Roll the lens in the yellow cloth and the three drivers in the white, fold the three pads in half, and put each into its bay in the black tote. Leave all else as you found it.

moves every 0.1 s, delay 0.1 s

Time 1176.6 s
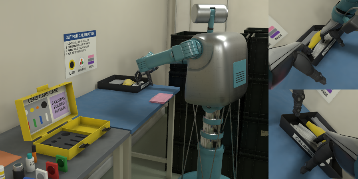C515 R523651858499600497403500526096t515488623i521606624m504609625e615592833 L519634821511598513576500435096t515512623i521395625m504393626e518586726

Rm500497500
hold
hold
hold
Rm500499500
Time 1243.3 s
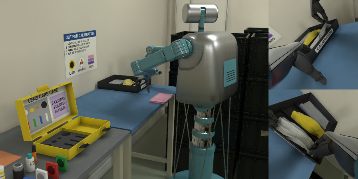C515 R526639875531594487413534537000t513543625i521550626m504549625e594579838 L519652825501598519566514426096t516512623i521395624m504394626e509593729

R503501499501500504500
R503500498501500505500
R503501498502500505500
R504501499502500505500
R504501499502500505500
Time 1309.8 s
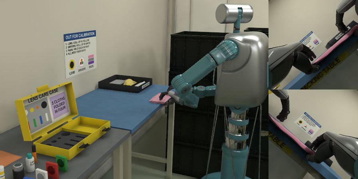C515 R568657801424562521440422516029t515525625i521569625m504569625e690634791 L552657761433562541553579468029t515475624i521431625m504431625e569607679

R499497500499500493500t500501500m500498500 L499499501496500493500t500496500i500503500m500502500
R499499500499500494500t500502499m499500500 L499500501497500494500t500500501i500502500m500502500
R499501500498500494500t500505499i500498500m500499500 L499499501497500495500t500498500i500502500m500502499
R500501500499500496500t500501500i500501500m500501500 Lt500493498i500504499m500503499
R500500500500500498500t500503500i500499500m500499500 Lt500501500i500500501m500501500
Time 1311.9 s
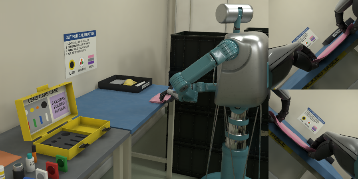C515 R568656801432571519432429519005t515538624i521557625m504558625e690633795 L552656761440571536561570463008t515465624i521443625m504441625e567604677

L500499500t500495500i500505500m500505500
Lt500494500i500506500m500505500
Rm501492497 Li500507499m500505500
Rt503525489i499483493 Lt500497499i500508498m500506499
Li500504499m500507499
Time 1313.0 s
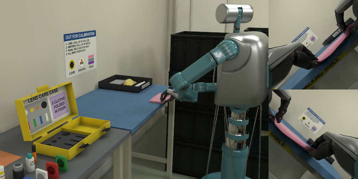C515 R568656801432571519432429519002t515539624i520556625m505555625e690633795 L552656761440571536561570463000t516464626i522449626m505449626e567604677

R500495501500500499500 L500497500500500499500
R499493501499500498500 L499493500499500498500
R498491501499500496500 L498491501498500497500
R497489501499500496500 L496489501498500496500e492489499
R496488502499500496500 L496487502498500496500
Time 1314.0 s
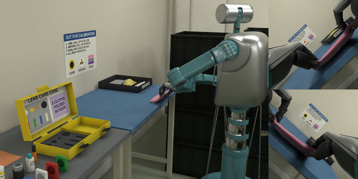C515 R566645802442580516423440521002t515539624i519556625m505555625e683629809 L549645762448580531568560458000t516464626i522449626m505449626e562596675

R492481505498500493500 L491482505497500494500e491482500
R490480506498500493500 L489480506496500494500
R490480506498500493500e477488516 L488480506496500494500
R489480506498500494500e477487515 L488480507497500494500
R489480506498500494500 L488480508497500495500
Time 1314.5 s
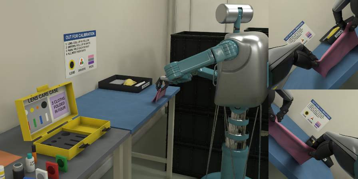C515 R561635805452587513416450523001t515539624i519556625m505555625e673624818 L544636765458587526574549455000t515464626i522449626m505449626e557587675

R488481508498500495500 L487480510497500496500
R488481511499501495500 L487481512498500496500
R487481515499502496500 L487481514498500496500
R487481518499502496500 L486481518498501496500e495482512
R486481520499503496500 L486481521498501497500
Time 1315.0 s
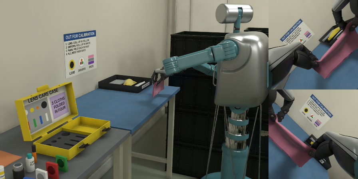C515 R555625811460591512413459525001t515539624i519556625m505555625e661617823 L538625771465591522578541453000t515464626i522449626m505449626e555580678

R486482521499503496500 L486482522498501497500
R486485521499503497500 L487485521498501497500
R487487521499503498500 L488488520499501498500
R487491520499503499500 L488491519499501499500
R487494520500503499500 L488494519
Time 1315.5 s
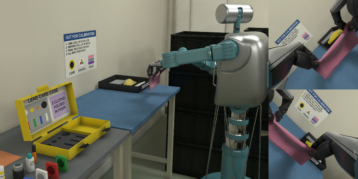C515 R548617822466593512412464531001t515539624i519555624m505555625e652610826 L531617782470593519579536450000t515464626i522449626m505450626e554573687

R486495520500503500500 L488495519500501500500
R486495520500503500500 L489495519e503494516
R486496520500503500500 L489495519500501500500
R486496520500503500500 L489496519
R487497519 L490497517500501499500
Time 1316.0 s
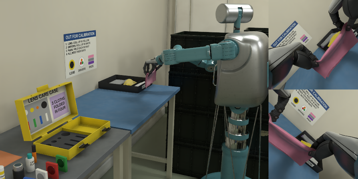C515 R540615833468594513413465536001t515539624i519555624m505555625e646604827 L525615793471594519578535448000t515464626i522449626m505450626e555570696

R488497517500502500500 L492497515
R491498513 L493498512500501500500
R494499510500501500500 L495499509
R496499507500501500500 L497499506
hold
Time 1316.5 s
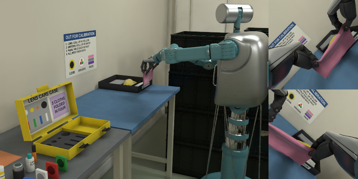C515 R535614840469594514414466538001t515539624i519555624m505555625e641599827 L521614799472594519578534447000t515464626i522450626m505450626e557570704

hold
hold
hold
hold
hold
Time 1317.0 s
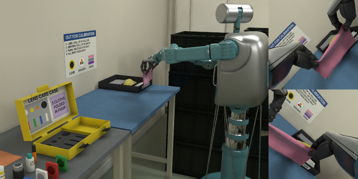C515 R535614840469594514414466538001t515539624i519555624m505555625e641599827 L521614800472594519578534447000t515464626i522450626m505450626e558570704

hold
hold
hold
hold
Re497507491
Re495512484
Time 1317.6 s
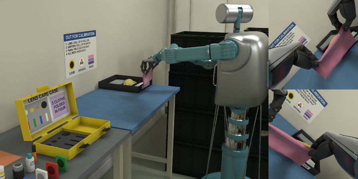C515 R535614840469594514414466538001t515539624i519555624m505555625e641599827 L521614800472594519578534447000t515464626i522450626m505450626e558570704

Re495511484
hold
hold
hold
hold
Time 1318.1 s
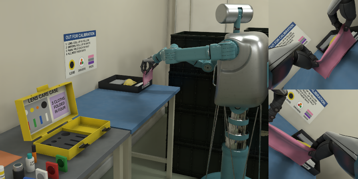C515 R535614840469594514414466538001t515539624i519555624m505555625e639603821 L521614800472594519578534447000t515464626i522450626m505450626e558570704

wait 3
B503500500
B510500499
B521499497
B533498495
B543497494
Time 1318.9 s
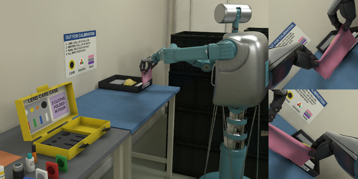C515 R532613843469594514414465539001t515539624i519555624m505555625e636603824 L518613802472594519578534447000t515464626i522449626m505450626e554570707

B551496493
B557496493
B560496492
B562496492
B562496492
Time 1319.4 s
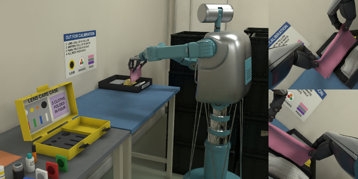C515 R511614863469594515415466541001t514539624i519555624m505555625e614603841 L495614823472594520576534445000t515464626i522449626m505450626e529570726

B560496492
B555496492
B548497493
B540498495
B530498496
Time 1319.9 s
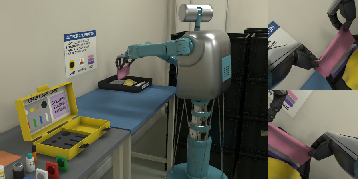C515 R488614886470594516417466544001t514539624i519555624m505555625e591603860 L471614846473594521575534443000t515464626i522449626m505450626e502570748

B519499497
B508499499
hold
hold
hold
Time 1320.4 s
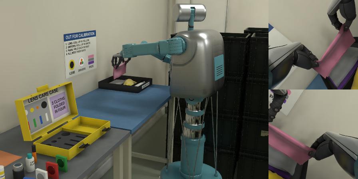C515 R482614892470594516417466544001t514539624i519555624m505555625e584603866 L465614853473594521574534442000t515464626i522449626m505450626e495570755

hold
hold
hold
hold
hold
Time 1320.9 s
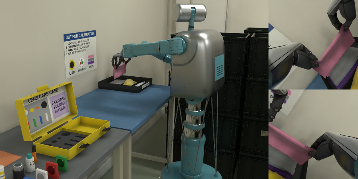C515 R482614892470594516417466544001t514539624i519555624m505555625e584603866 L465614853473594521574534442000t515464626i522449626m505450626e495570755

hold
hold
hold
hold
hold
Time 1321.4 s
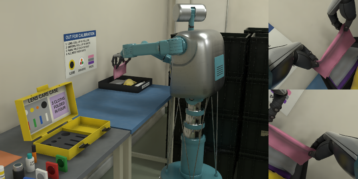C515 R482614892470594516417466544001t514539624i519555624m505555625e584603866 L465614853473594521574534442000t515464626i522449626m505450626e495570755

hold
hold
hold
hold
hold
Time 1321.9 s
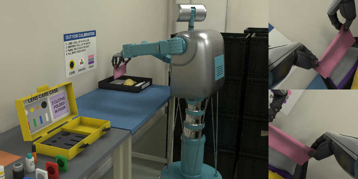C515 R482614892470594516417466544001t514539624i519555624m505555625e584603866 L465614853473594521574534442000t515464626i522449626m505450626e495570755

hold
hold
hold
R496502502 L496502502
R491503503501500501500e497494503 L491503503501500501500
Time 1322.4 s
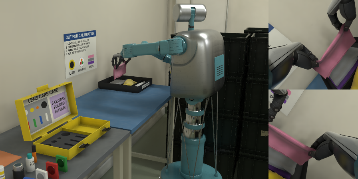C515 R482614892470594516417466544001t514539624i519555624m505555625e584603866 L465614853473594521574534442000t515464626i522449626m505450626e495570755

R488505505501500502500e496491505 L488505505501500502500
R487506506501500502500e495492502 L487506506502500502500
R485507506501500502500 L486507506502500502500
R485508506501500503500 L485508506502500502500
R485508506502500503500 L485509506502500503500
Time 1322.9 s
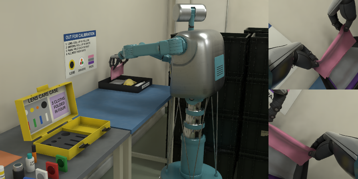C515 R475617895467593517418463544001t514539624i519555624m505555625e581599866 L458616855471593523573537443000t515464626i522449626m505450626e496572757

R486509506502500503500 L486509506
R488509505 L488509505501500502500
R489509504501500502500 L490510504502500502500
R491510504501500502500 L492510503502500502500
R493511503501500502500 L492511503502500502500
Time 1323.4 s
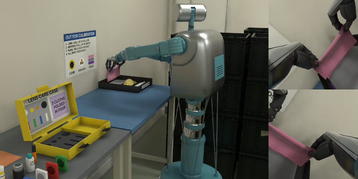C515 R468621898463591520420458543001t514539624i519555624m505555625e576596863 L451621859467591526572542444000t515463626i522449626m505450626e500575762

R494512503501500502500 L494512503502500502500
R495513502501500502500 L495513502501500502500
R495513502501500502500 L495513502501500502500
R496513502501500502500 L495513502501500502500
R497512501501500502500 L496512501
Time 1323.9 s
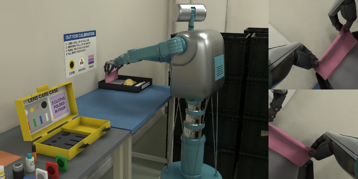C515 R465628900460589521421455542001t514539624i519555624m505555625e573595861 L448628860464589528570545445000t515463626i522449626m505450626e503580765

R498512500 L499512501
R500510500500501500500 L500509500
R502508500499501498500 L501508499500500499500
R503508499498500497500 L503508499498500498500
R504507498498500496500 L505507499497500497500
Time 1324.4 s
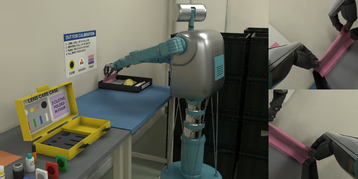C515 R464634900460589522422454542001t514539624i519555624m505555625e571594859 L447633860464589528570546445000t515463626i522449626m505450626e506583767

R505506498498500496500 L505506498497500496500
R505506498498500496500 L505506497497500496500
R504506498498500496500 L505506498497500496500
R505507499498500496500 L505506498497500496500
R505506498498500496500 L505506498498500497500
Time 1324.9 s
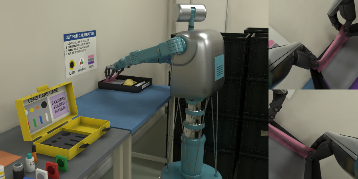C515 R467637899466592518419462544001t514539624i519555624m505555625e572594859 L450637859470592523573538443000t515463626i522449626m505450626e507583768

R505506498498500496500 L505506498498500497500
R505506498498500496500 L505506498497500496500
R506506498498500496500 L505506498497500496500
R506505498498500497500 L505505498497500497500
R505505498498500497500 L505505498497501497500
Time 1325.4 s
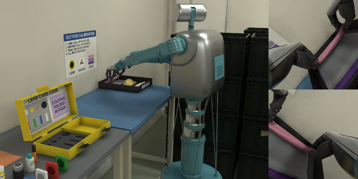C515 R470641897473595515416469545001t514539624i519555624m505555625e572595859 L453641858476595519575531442000t515463626i522449626m505450626e507583768

R505505498498500496500 L506505498498501497500e499497500
R505505498498500496500 L506505498498500497500e499497500
R505504497498500497500 L505504497497499497500
R506505497498500496500 L506505497497500496500
R506504498498500496500 L506504498498500497500
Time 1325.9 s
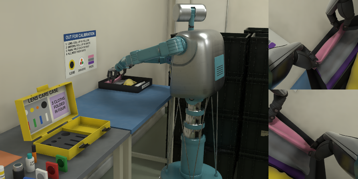C515 R473644896479597511414476546001t514539624i519555624m505555625e573596860 L456644856481597514576524440000t515463626i522449626m505450626e507582768

R506504498498500497500 L506505497498500497500
R506504498498500497500 L505504498498500497500
R505504498499500497500 L505504498498500497500
R504503499499500497500 L504503498498500498500
R503502499 L502502499
